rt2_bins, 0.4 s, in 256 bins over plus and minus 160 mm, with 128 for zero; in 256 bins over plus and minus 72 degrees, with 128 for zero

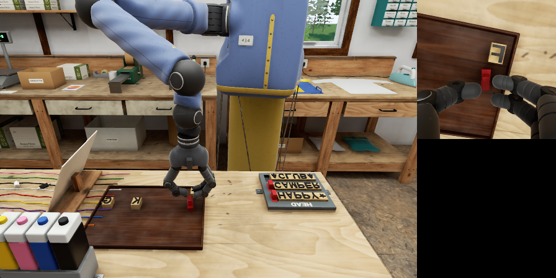R 764 -122 52, -1 -1 -100, -35 94 0, 14, tips 0 -19 159, 15 18 160, -15 18 160. Base. Camera 1360 93 554, -87 -23 -44, -25 97 0

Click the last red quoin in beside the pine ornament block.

0 128 128 119 128 128 128 231 128 128 128 128 128 128 128 128 128 128 128 128
